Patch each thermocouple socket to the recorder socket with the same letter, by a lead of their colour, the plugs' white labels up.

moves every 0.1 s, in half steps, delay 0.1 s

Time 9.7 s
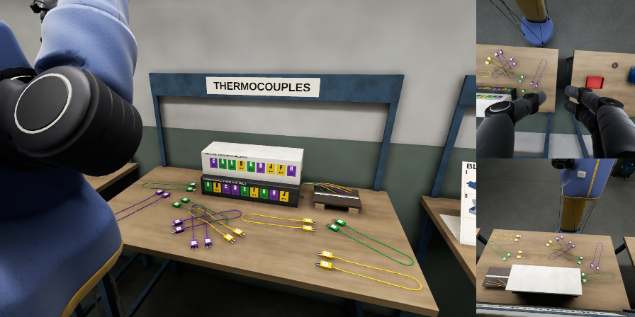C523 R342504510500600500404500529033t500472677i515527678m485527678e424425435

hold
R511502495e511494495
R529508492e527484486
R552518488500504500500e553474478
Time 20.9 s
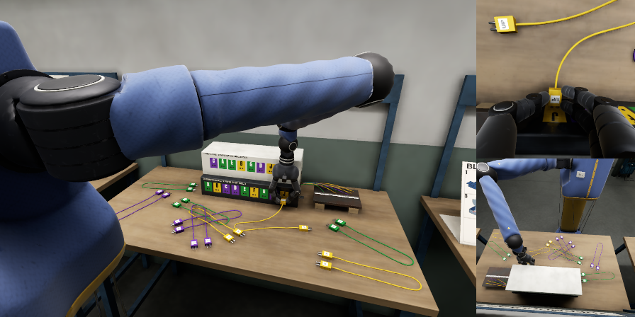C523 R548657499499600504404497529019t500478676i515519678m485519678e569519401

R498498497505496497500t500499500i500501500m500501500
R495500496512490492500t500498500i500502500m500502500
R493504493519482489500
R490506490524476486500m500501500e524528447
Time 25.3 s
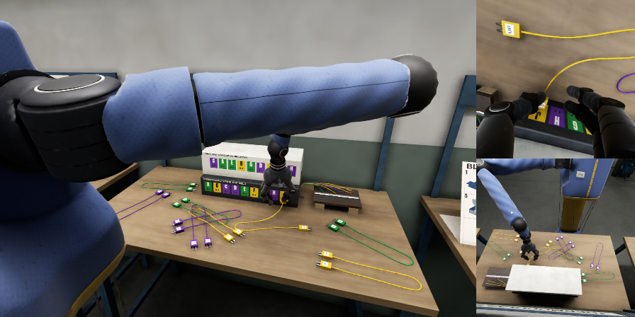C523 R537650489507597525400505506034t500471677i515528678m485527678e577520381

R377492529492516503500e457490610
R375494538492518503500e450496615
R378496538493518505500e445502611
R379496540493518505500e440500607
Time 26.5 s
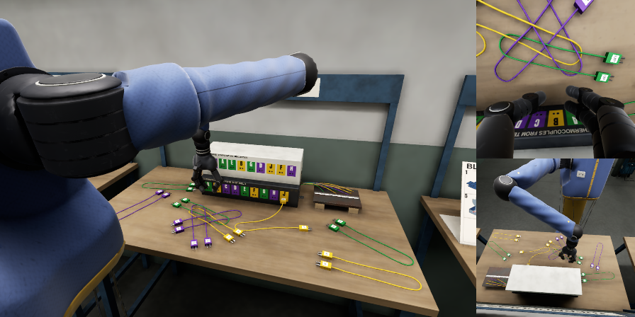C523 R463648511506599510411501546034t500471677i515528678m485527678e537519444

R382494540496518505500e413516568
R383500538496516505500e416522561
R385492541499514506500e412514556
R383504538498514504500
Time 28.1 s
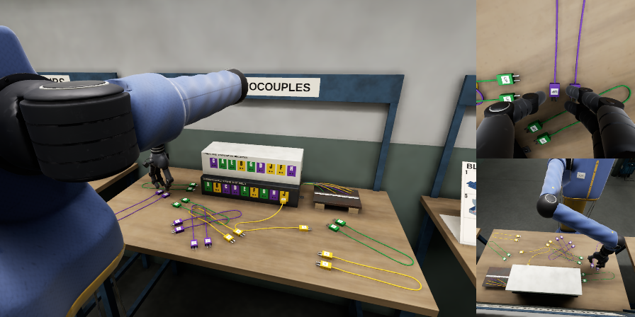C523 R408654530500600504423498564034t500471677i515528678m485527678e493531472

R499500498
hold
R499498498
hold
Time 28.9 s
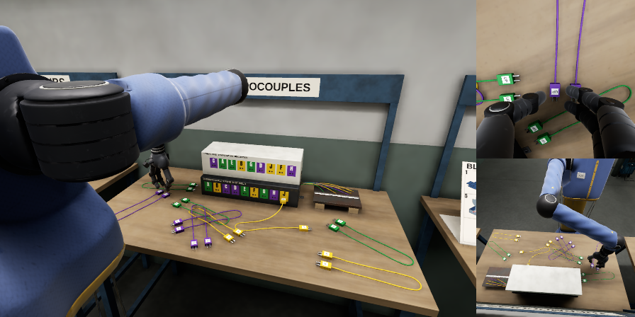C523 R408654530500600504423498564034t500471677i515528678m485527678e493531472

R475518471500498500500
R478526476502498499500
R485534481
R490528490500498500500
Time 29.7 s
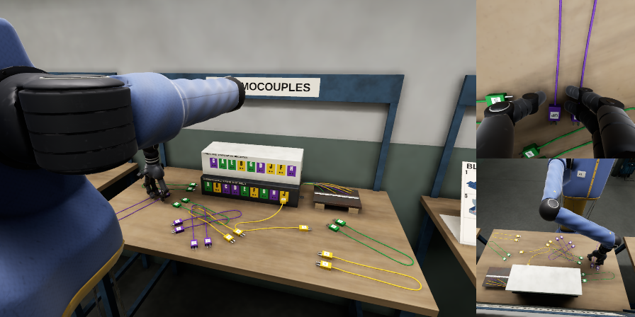C523 R403664523500600504422498562034t500471677i515528678m485527678e490537473

R513498518
R518496522
R516498523
R516498523
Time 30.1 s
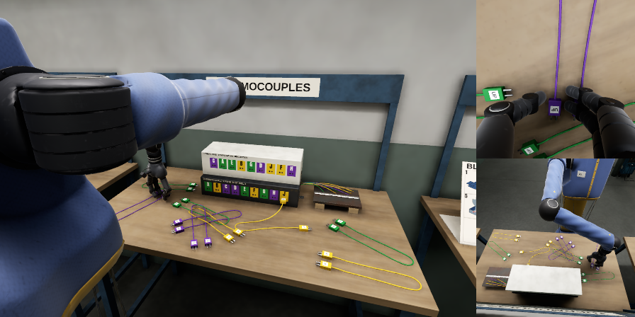C523 R406664527500600504422498562034t500471677i515528678m485527678e491537472

R514498520e498494501
R508496512e498496501
hold
hold
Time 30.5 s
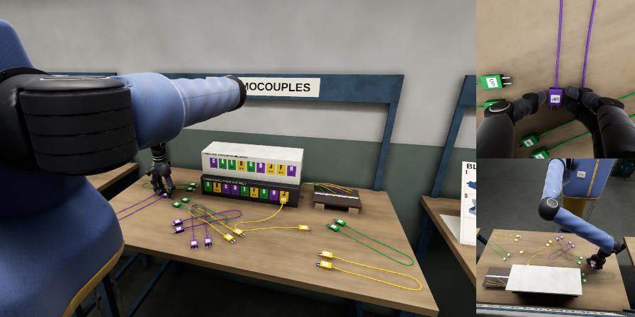C523 R409664531500600504422498562034t500471677i515527678m485527678e491536472

hold
R501500497
R501502497t500504500i500495500m500496500
R501504497t500505500i500494500m500495500
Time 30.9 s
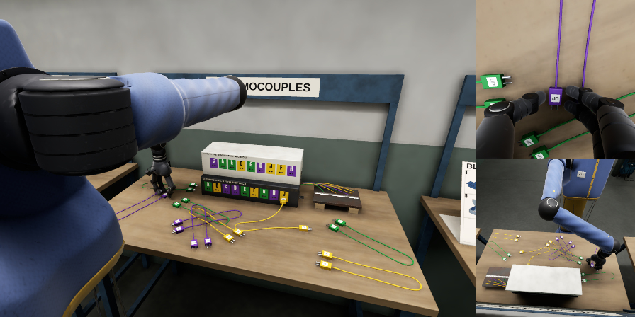C523 R409664531500600504422498562034t500471677i515527678m485527678e491536472

R499506498t500505500i500494500
Rt500505500i500494500m500495500
Rt500505500m500495500
Rt500502500i500499500m500499500
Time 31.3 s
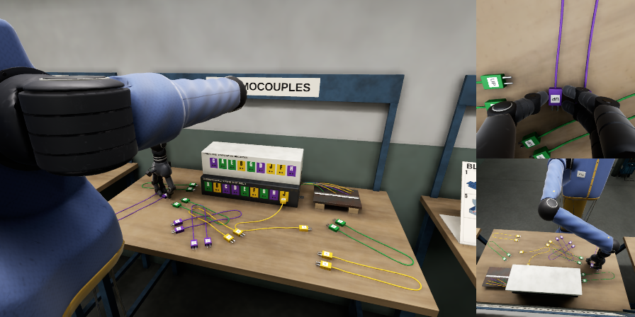C523 R410665531501600504422498562024t500475677i515521678m485522678e491537472

Rt500512495i500491496m500493497
Rt500522490i500483493m500485494
Rt500526489i500480492m500482493
Rt500525489m500482493
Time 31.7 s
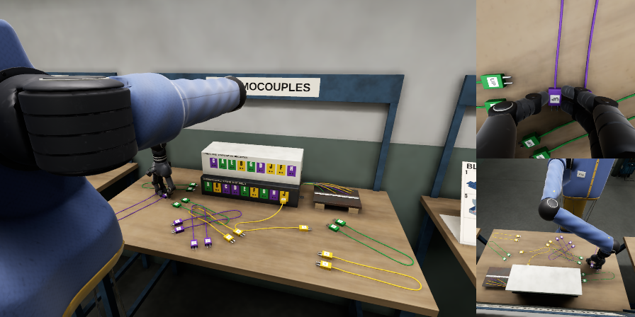C523 R410665531501600504422498562020t500477676i515519678m485520677e491537472

Rt500526488i500479491m500481492
R497500499
R497488499t500525489
R497470499
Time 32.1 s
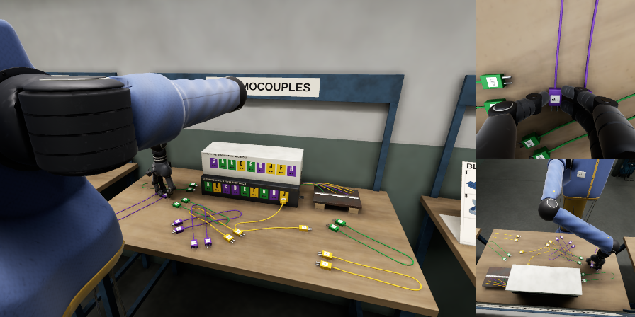C523 R410665531501600504422498562019t500478675i515519678m485520677e491537472

R498442497
R504418495e515452497
R515396490500496500500e528432491
R529384485500494500500e539424483
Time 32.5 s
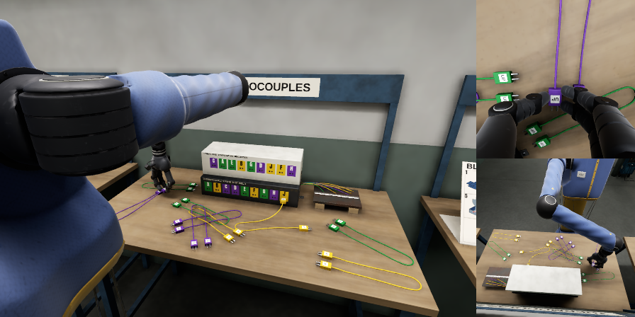C523 R410655531500600505422497562019t500478676i515519678m485520677e494530472

R547386477500494500500
R565400467499492498500
R583416462499492498500
R594430457497492499500e586452445
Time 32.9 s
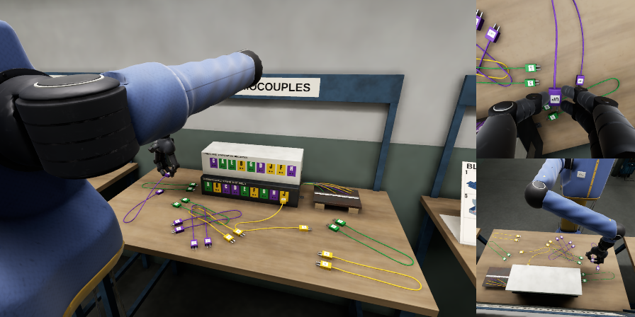C523 R420632526500600506419497558019t500478676i515519678m485520677e506515466

R602444451497492499500
R606452449499490498500
R610460448499490498500
R611466452497492499500e589478421
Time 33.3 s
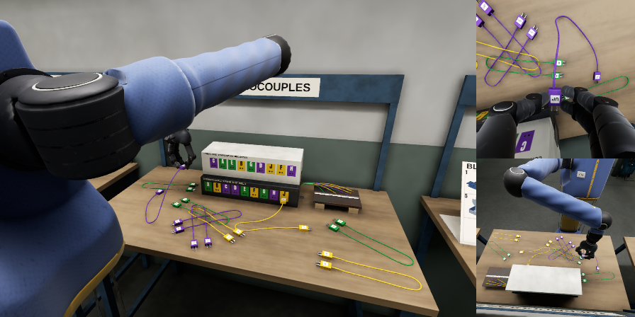C523 R441620516500600506415497553019t500478676i515519678m485520677e526506452

R612474454497492499500e587484418
R615480455499490498500e583484413
R615490455499490498500e572468414
R617498458499490498500e569476411
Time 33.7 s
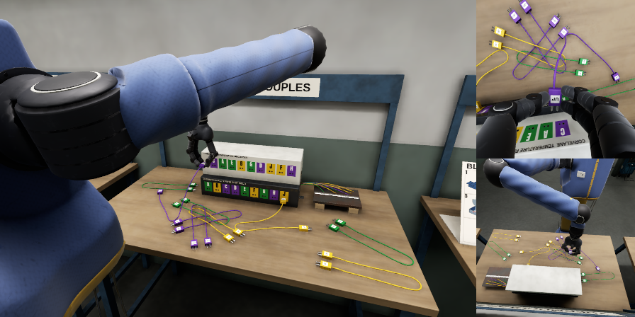C523 R465614507499600506412497547019t500478676i515519678m485520677e544502434

R616506461500490500500e569508411
R619518461499492498500e571530409
R616526463499492498500e561532416
R613534466501492497500e553528419
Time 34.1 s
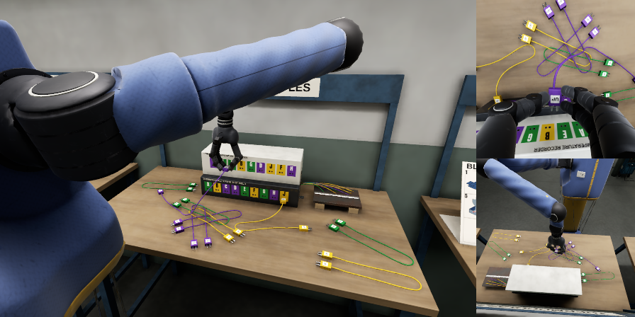C523 R490616498499600505409496541019t500478676i515519678m485520677e559501415

R606544468501492497500e545530428
R606552468499492498500e541534430
R598564473500492500500e532540444
R590578482502494499500e525544456
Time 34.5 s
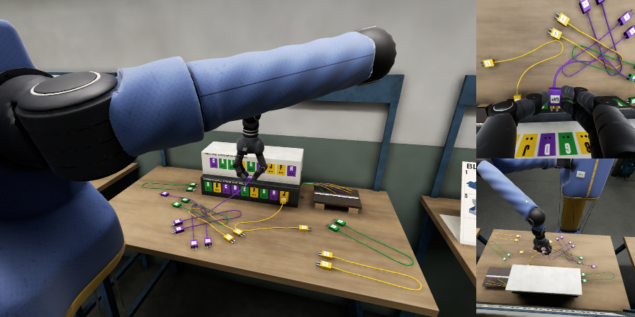C523 R514626491498600505407497535019t500478676i515519678m485520677e569507399

R578590500501496497500e515548480
R566594518e501548509
R546586534502498499500e492544527
R528570541e486536536
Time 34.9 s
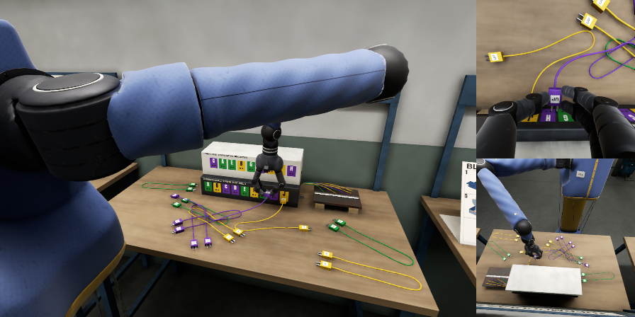C523 R531644491498600505405497532019t500478676i515519678m485520677e572516395

R514548534
R504528524
R499508513
R498500504
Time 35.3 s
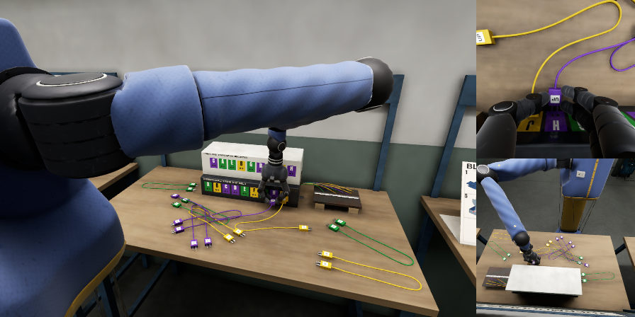C523 R536657498498600505405497532019t500478676i515519678m485520677e569522401

hold
hold
hold
hold
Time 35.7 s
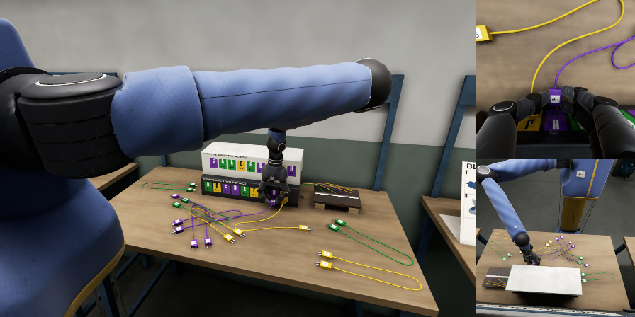C523 R537657498498600506405497532019t500478676i515519678m485520677e569522402

R494496499
R494494499
hold
R497496499
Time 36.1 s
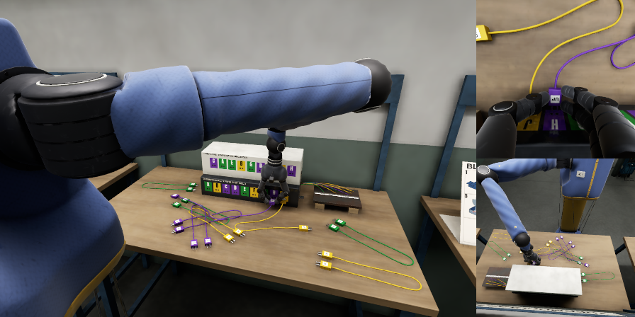C523 R536657498498600506405497532019t500478676i515519678m485520677e569522402

hold
hold
R498496501
R501496504
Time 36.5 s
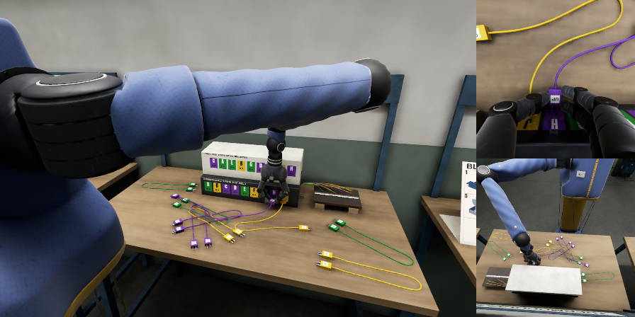C523 R536657499498600506405497532019t500478676i515519678m485520677e569522402

R500496507
R500496507
R500496507
R501498509
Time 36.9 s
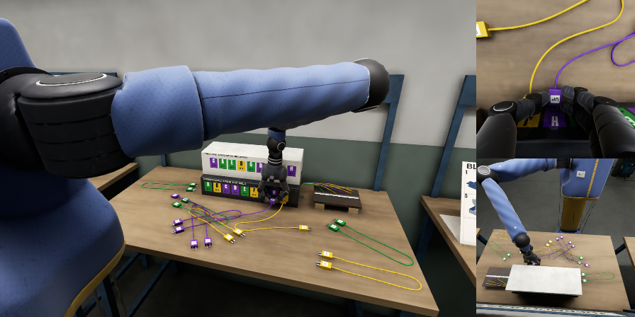C523 R537657500498600506405497532019t500478676i515519678m485520677e568522403

R501498512500498500500
R501496512t500519493i500484494m500485495
R499496506t500507498i500494498m500495498
R497498499502500499500t500499500i500501500m500501500
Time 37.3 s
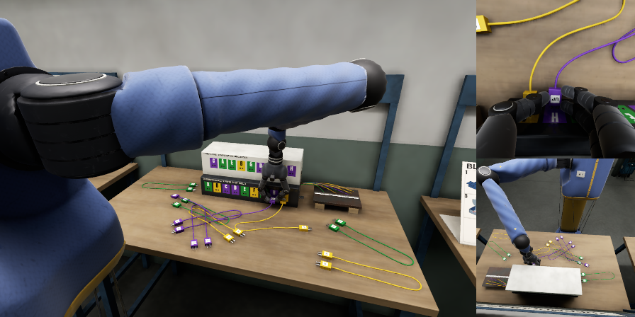C523 R537657502498600505405497531019t500478676i515519678m485520677e568522405

R498498497507496495500t500498500i500502500m500502500
R495500493513488494500
R494504492523480487500
R492508488529474482500
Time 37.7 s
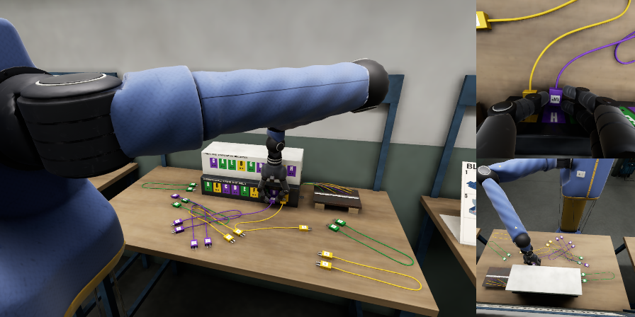C523 R537657502501600510404498527022t500477676i515522678m485521677e569522402

R494510487529472482500i500498499e525514441
R495510489527476486500t500497501i500499500m500498501e523514445
R497508492517486493500m500497501
R499504496506494498500m500496500
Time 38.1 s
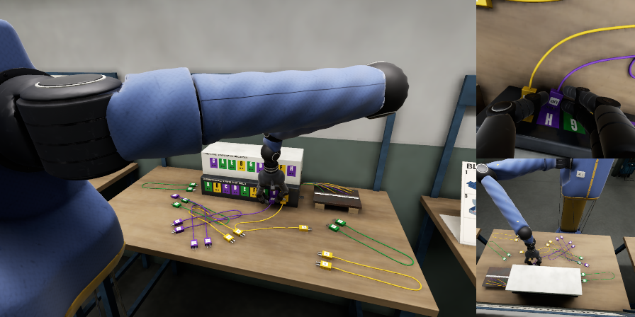C523 R536658501509595529401507509023t500476675i515522678m485521677e573524392

Rt500508497i500492497m500494497
Rt500520492i500483493m500486493
R498504497t500529487i500476490m500479491
Rm500479491
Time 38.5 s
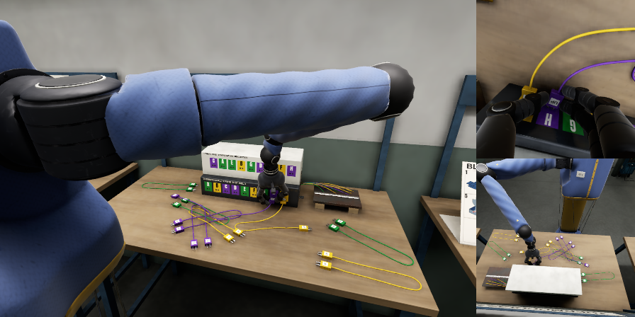C523 R536659500510594532401508507018t500478674i515519677m485518677e574524390

R498500497
R498498497t500527487i500479492
hold
hold
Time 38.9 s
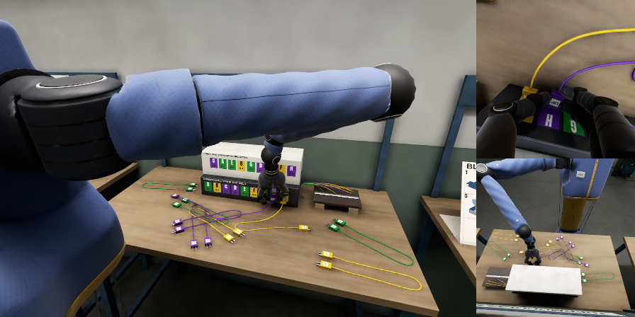C523 R537659500509594532401507507015t500480674i515517676m485518677e574524389

R502494499494490502500t500526489i500480492
R506490501485482503500t500527487i500479491m500478491
R506492505488484504500t500525489i500480492m500479492
R504494509496490501500t500525488m500478491
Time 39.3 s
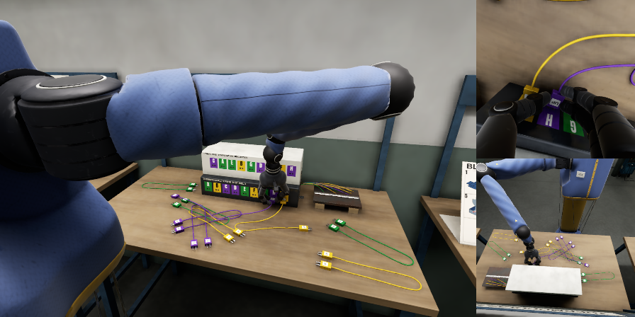C523 R537658500506596528400506500015t500481674i515517677m485518677e574523391

R505496511t500526488i500478491m500477491
R507498517502496499500
R505498518t500525488i500478491
R505498518
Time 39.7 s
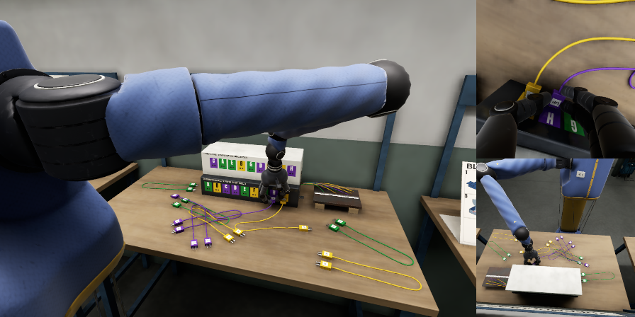C523 R538658501504597526400505495015t500481674i515518677m485519678e573523392

Rt500523489i500479491m500478491
hold
hold
R501498504t500522490i500480492
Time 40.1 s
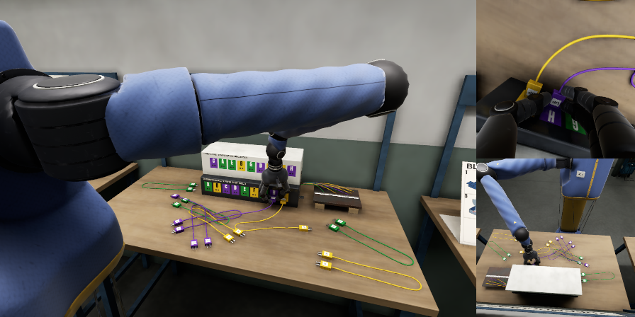C523 R538658502504597525400505494015t500481674i515518677m485519678e573523393

R498498501t500517493i500485494m500484494
R497498499t500505499i500496499m500495498
R496496501t500495502i500504501m500504500
R497490502t500493502i500506501m500505500
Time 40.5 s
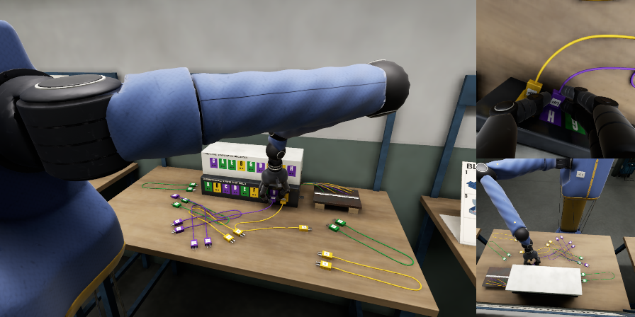C523 R538658502504597526400506494016t500481675i515519677m485520678e573523392

R496484501t500491502i500508501m500507500e501490497
R493478486500498500500t500489502i500509501
R484474467500494500500t500490501i500507500
R465468449498488501500t500491501i500502500
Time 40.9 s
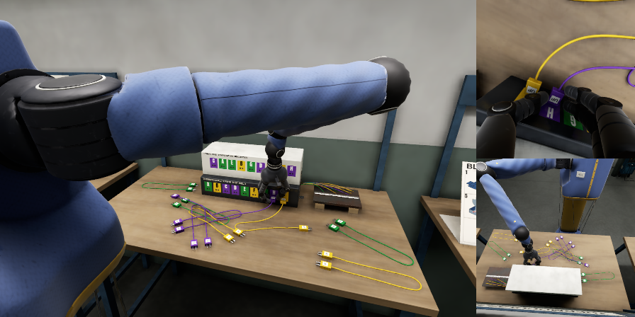C523 R537656501504596526400506494029t500475676i515526678m485526678e573521392

R439460447497482502500i500499500
R408464466494476502500t500502500i500498500e495482511
R387474491493474500500t500504500i500498500e479482554
R376484518492472498500t500504500e466486584
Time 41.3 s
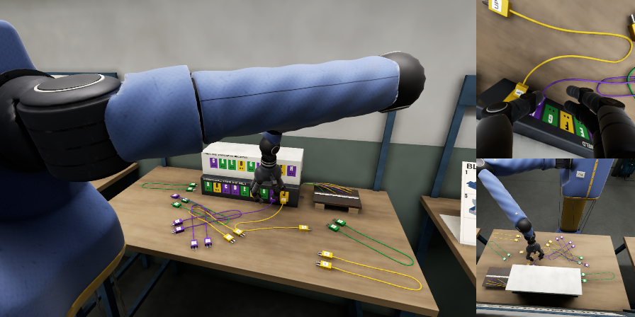C523 R526649492500597525402505482038t500467677i515528678m485527678e575518387

R376490532490470500500e456490598
R379494540491468501500t500501500e450492600
R380494542491466501500e443492603
R382494543493466500500e433496607
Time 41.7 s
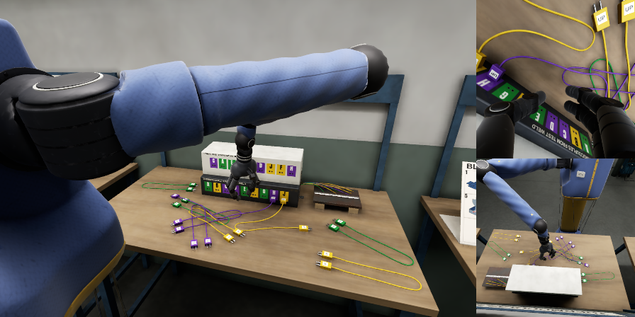C523 R501647498496598518408503461034t500471677i515527678m485527678e566515407

R382496543492466498500e428498606
R380496544493466497500e423496602
R379496543493466497500e416496600
R382496543493468497500e411498596
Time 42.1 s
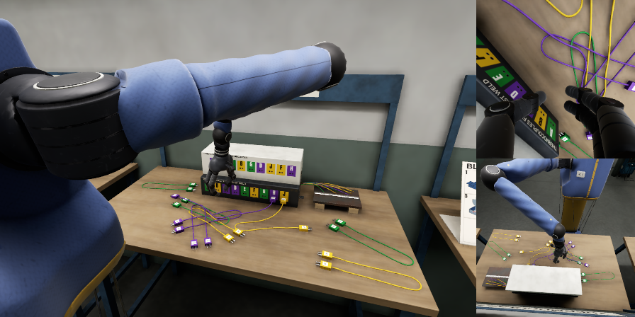C523 R476647507493599511421501439034t500471677i515527678m485527678e550513430

R380498542493468497500e404502593
R380498542493470497500e400498587
R382496543496472498500e398502581
R382498543496474498500e394504576
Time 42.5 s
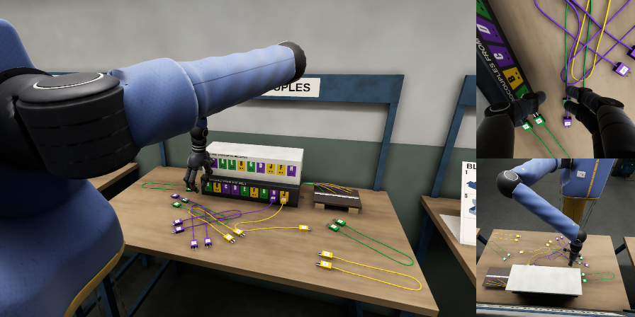C523 R451647516493600504437499422034t500471677i515527678m485527678e530511450

R383506542498476497500
R400518535498482497500
R418522530499488498500
R450526515500494500500
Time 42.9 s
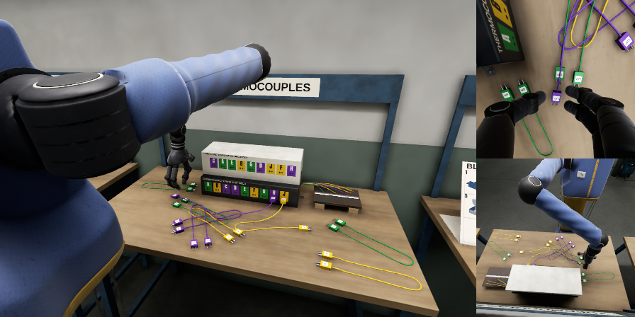C523 R428649526495600500451497413034t500471677i515527678m485527678e507513465

R476526504
R494514502
hold
hold
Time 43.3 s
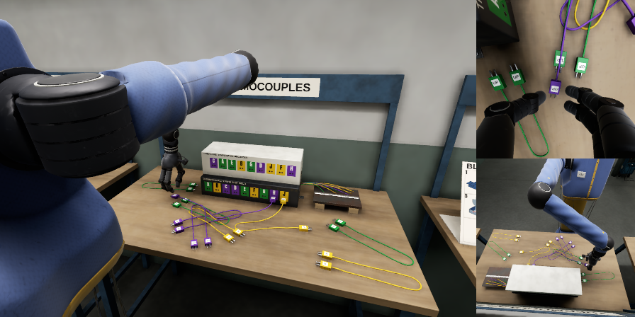C523 R421654528495600499454497411034t500471677i515527678m485527678e501517468

hold
hold
hold
R499500496
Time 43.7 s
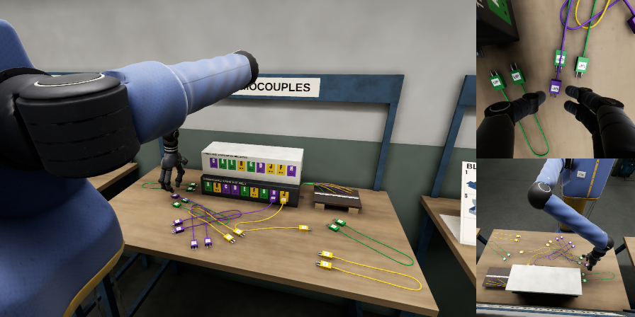C523 R421654528495600500454497411034t500471677i515527678m485527678e501517468

hold
hold
hold
R497512499495506489500
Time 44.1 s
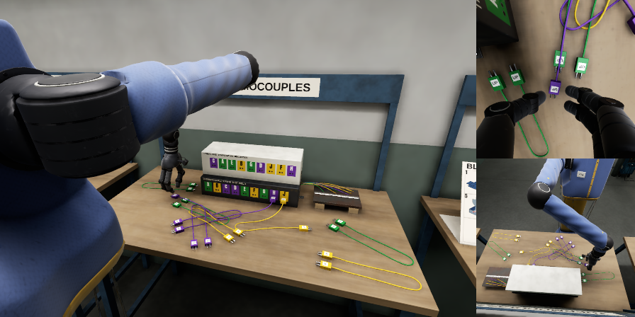C523 R421654528495600500454497411034t500471677i515527678m485527678e501517468

R497528499489514481500
R493536500488516479500e416524534
R496534501490514482500e431524526
R497528499494508487500e452522519
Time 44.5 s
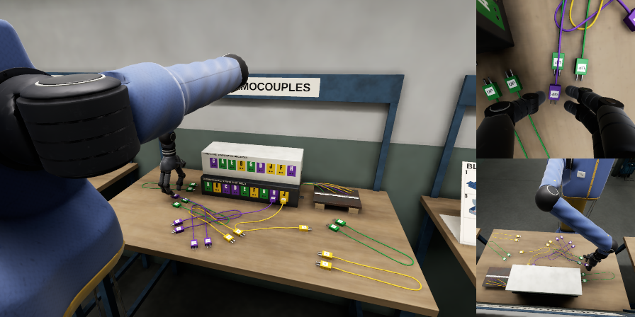C523 R422659528504600494447497415034t500471677i515527678m485527678e491520473

R499520498t500505500i500496500m500497501e472520509
R501514497t500506500i500495500m500496501e485516506
R499508498499502498500t500506500i500495500m500495500
Rt500506500i500495500m500494500
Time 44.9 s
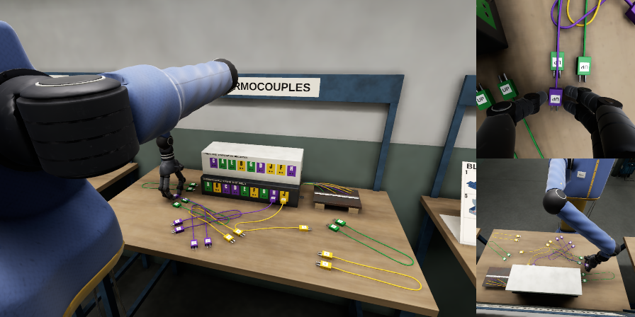C523 R422664528509599490444497417028t500475677i515524678m485525678e484523475

Rt500502499i500499499m500498499
Rt500512495i500491497m500491497
Rt500522490i500483494m500483494
Rt500526488i500480492m500479492
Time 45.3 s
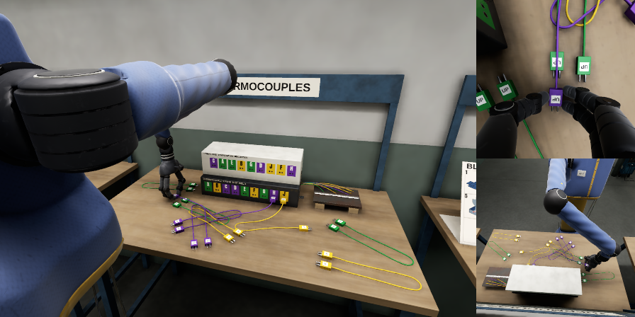C523 R422665528510599490443497418021t500478676i515522678m485522678e483524475

R499500498t500526488i500479492m500479492
hold
Rm500479492
R499498498
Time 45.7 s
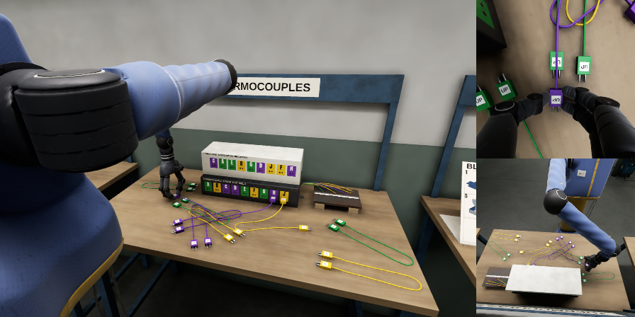C523 R422665528509599490443497418019t500480676i515521678m485521677e484524475

R499486498
R499468498
R499440498502504499500t500520491i500483493m500483494
R502416496501508502500t500517493i500486495m500486495
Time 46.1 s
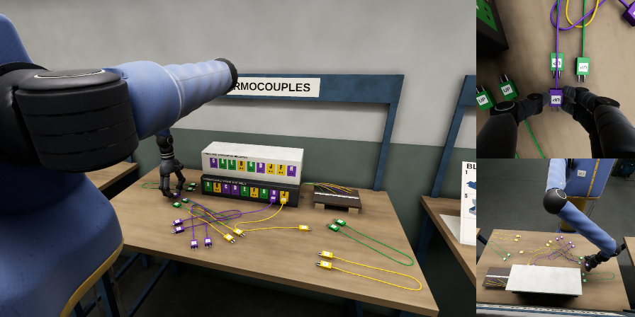C523 R422662528510599490443497418019t500480676i515521678m485521677e484522475

R516394489501516502500
R533384482501522502500t500519492i500484494m500484495e557434473
R552386473501526502500t500522491i500482493m500482494e571432463
R568398465499528503500t500524489i500480492m500480493e586440452
